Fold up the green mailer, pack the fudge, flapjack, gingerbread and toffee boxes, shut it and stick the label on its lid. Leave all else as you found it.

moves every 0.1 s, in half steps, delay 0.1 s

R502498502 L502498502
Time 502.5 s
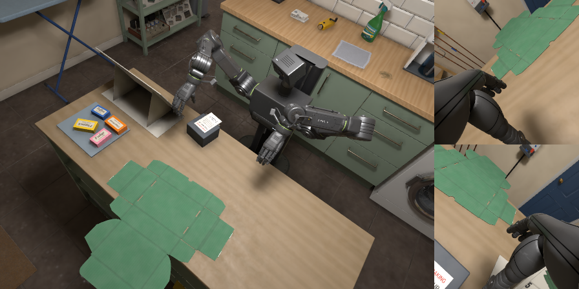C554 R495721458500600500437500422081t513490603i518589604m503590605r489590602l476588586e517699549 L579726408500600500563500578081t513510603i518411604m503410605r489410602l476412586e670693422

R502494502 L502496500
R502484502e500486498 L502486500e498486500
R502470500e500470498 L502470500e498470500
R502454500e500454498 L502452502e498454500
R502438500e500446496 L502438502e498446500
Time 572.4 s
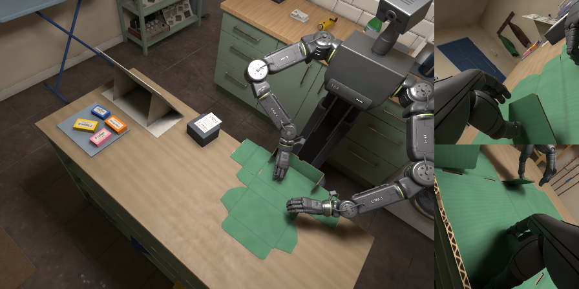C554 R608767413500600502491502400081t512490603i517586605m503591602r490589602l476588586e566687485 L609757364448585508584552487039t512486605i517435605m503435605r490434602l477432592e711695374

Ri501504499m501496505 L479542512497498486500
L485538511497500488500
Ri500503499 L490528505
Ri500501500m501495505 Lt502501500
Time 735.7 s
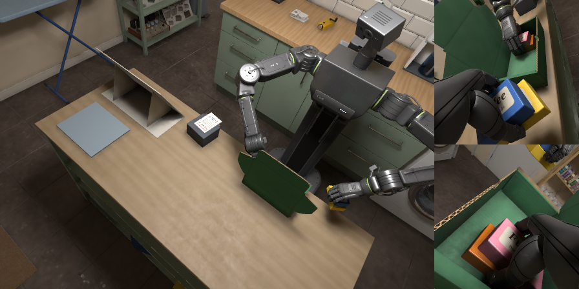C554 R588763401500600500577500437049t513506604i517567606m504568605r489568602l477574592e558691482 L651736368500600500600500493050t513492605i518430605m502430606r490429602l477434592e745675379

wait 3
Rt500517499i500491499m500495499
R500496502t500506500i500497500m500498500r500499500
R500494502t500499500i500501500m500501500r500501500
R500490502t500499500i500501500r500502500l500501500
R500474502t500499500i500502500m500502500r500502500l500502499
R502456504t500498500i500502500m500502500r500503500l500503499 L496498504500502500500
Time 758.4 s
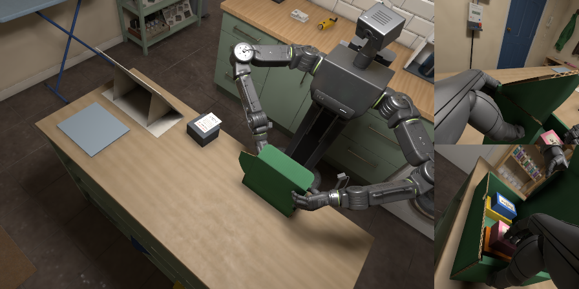C554 R585753414502598483545484412059t513504605i518575606m503575605r489575602l477577591e551682505 L604724364445557561577506564029t511490604i518448605m504450605r490451602l476425592e717691371

Ri500498500 L500498500500498500500t501486498i499510497m500508498r500506500
Rm501496501 Lt501486498i499511497m500508498r500506500l500501500
Rm501496500 Lm500508498r500506499
Lt501488498i500509498m500508498r501504498
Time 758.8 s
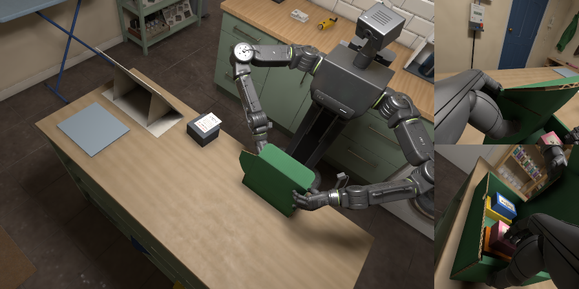C554 R585753414502598483545484412059t513504605i518575606m503575605r489575602l477577591e551682505 L604724364445557561576506564013t512481604i517455604m504456604r489457603l476426592e717691371

Ri499498499m501496500 Lt501488497i500508497r501505498
Lt500485496i500508497m501507497
Ri499497500 Lt500485496i499511497m501509497r500502499
Lt500486496i499511497m501509497r500503499
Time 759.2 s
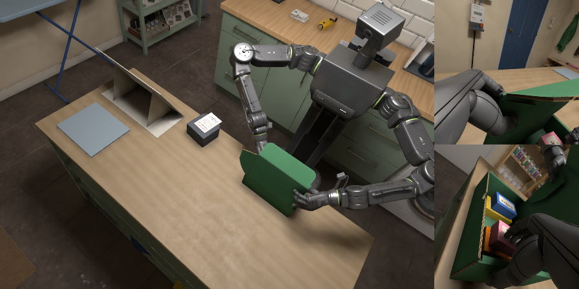C554 R585754414502599483545484412059t513504605i518575605m504575605r489575602l477577591e551682505 L603724364445557561576506564003t512475603i518459604m504460604r490461602l476428593e718691371

Lt500485495i499512495m500510496
Rm501496501 Lt500482494i499513494
Lt501481494m502508496
Rm501495501 Lt500488497i500507497m501504498l500498500
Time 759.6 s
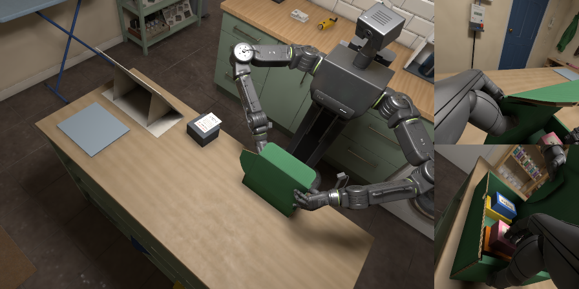C554 R585753414502599483545484412059t513504605i518575605m504575605r489575602l477577591e551682505 L604723364444557561576506564002t512477604i517462604m503462605r490463601l476428593e718691371

L504502502500502500500t500498500i499501500m500501500r500499500l500499500
L506504502500504500500t500500499i499499501m500499500
L506504500500506500500t500501500i499498501m499498500r500498500
L508504501t500501499i499497500m500497499r500497500l500499500
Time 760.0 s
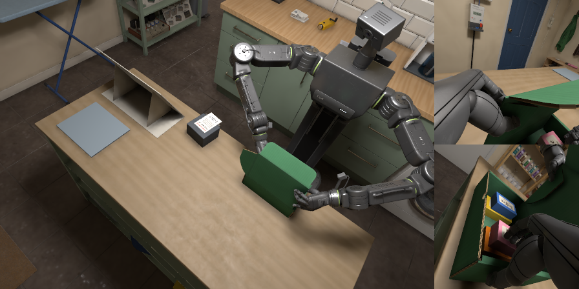C554 R585753414502599483545484412059t513504605i518575605m504575605r489575602l477577591e551682505 L604724364445557561577506563008t512480604i516460605m503460606r490461601l476427592e718691371

L506502500500506500500t500501500i499498500m500498499r500497500l500498499
L508502501500506498500t500505500i499489500m500490499r500492500l500495498
L508502499500506498500t500510500i500482500m500481499r498476500l500492497
Ri499497501 L508500499500506500500t500517499i501473498m501472498r499471500l498482491
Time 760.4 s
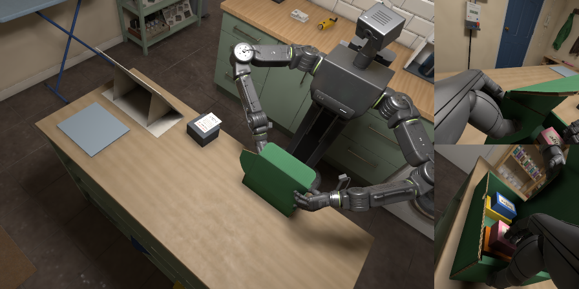C554 R585753414502599483545484412059t513504605i518575605m504575605r489575602l477577591e551682505 L606724364448557563579505561025t512486604i515449605m502450605r489451602l476425592e718693371

L508500497500506500500t501522498i502472496m501477499r500473499l498480488
L508500497500506500500t501522497i502481499m501484500r501484500l501486491
Rm500496501 L508500495500506500500t501511499i501493501m500493501r501493500l502492494
R498508504i500497500 L511500491t500500501i501501502l501497497
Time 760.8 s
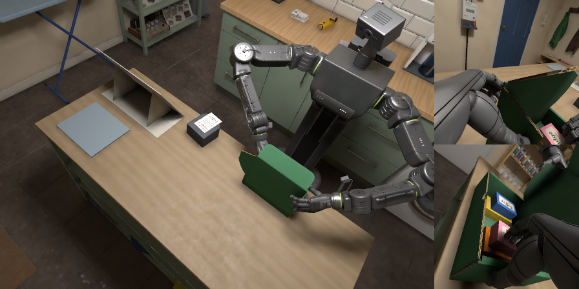C554 R585753414502598483545484412059t513504605i517575606m503575605r489575602l477577591e551682505 L607724363450557565581505558074t513510602i517422604m503425605r489424602l476408583e718694371

R498502506 L515500485500504500500t500494502l500497498
R495488508 L520498478i500502501l499498499
R493464511i500498500e499476514 L526500472l499500500
R495440518502506498500i501500500e500464522 L537498465t500497500l500503502
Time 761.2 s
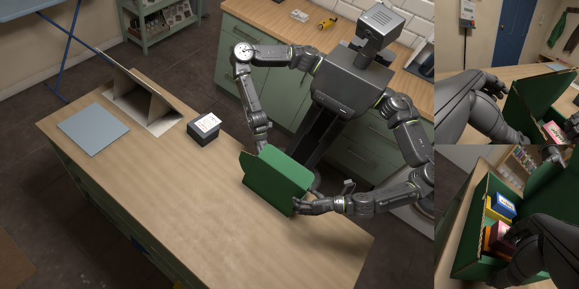C554 R584752414502599484545485412056t513504605i517572606m503572606r489575602l477577591e551681506 L610725360451557566582505557068t513505604i518425605m503425605r490424602l476406581e720695372

R504422524500516494500i500502500m500501500e499460538 L554498456t500496500l500505503e522498504
R508418529499526490500m500503499 L565498461496504500500t500496500
R504420526499534486500i500502500 L570500480486508495500t500496500l500505504
R490430521502540480500m500502499 L566504507477514492500t500496500
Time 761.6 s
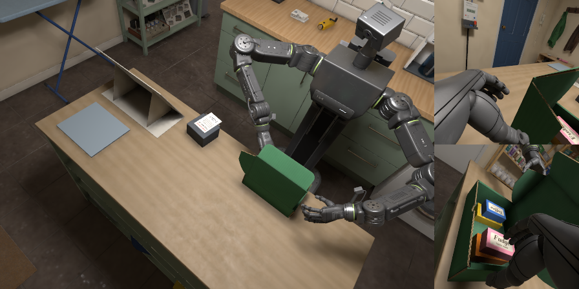C554 R584739418504599484533483407058t513503605i517574606m503574606r489575602l477577591e551675513 L619724353452559565583506555063t513500604i517425605m503425605r490424602l476411585e725695372

R475436510504540476500 L560506531469518487500t500496500l501504503
R462442503504540472500m500501500 L559506545463522485500
R454446498504540472500 L556506553459524485500l500503502
R450448498506540472500 L556508555459524485500l500503502
